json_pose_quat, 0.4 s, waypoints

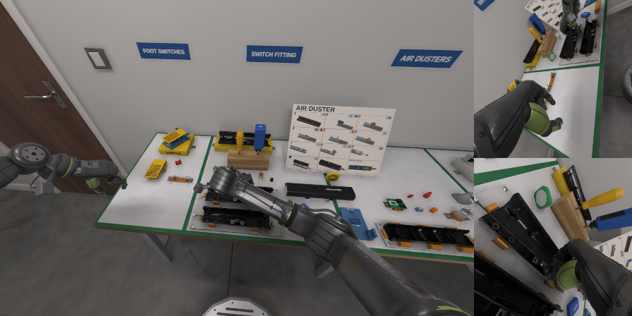R 489 9 46, -12 -38 -92, 99 -1 -12, 6, tips 15 31 124, 15 62 125, 7 43 71, -10 41 63, -21 40 58. L 421 443 141, 0 0 -100, -65 76 0, 18, tips 15 -24 124, 15 -70 125, 6 -43 74, -10 -40 66, -22 -39 60. Base. Camera 104 10 636, 71 5 -70, 7 -100 0
{"right": {"position": [0.489, 0.009, 0.046], "rotation": [0.093, 0.688, 0.697, -0.180], "gripper": 0.006, "thumb": [0.015, 0.031, 0.124], "index": [0.015, 0.062, 0.125], "middle": [0.007, 0.043, 0.071], "ring": [-0.010, 0.041, 0.063], "little": [-0.021, 0.040, 0.058]}, "left": {"position": [0.421, 0.443, 0.141], "rotation": [0.002, 0.345, -0.939, -0.002], "gripper": 0.018, "thumb": [0.015, -0.024, 0.124], "index": [0.015, -0.070, 0.125], "middle": [0.006, -0.043, 0.074], "ring": [-0.010, -0.040, 0.066], "little": [-0.022, -0.039, 0.060]}, "base": [0.000, 0.000, 0.000]}

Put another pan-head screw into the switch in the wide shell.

{"right": {"position": [0.488, 0.006, 0.066], "rotation": [0.094, 0.688, 0.697, -0.178], "gripper": 0.000, "thumb": [0.015, 0.037, 0.123], "index": [0.016, 0.056, 0.124], "middle": [0.006, 0.044, 0.073], "ring": [-0.010, 0.041, 0.065], "little": [-0.021, 0.039, 0.058]}, "left": {"position": [0.421, 0.442, 0.141], "thumb": [0.015, -0.023, 0.124]}}
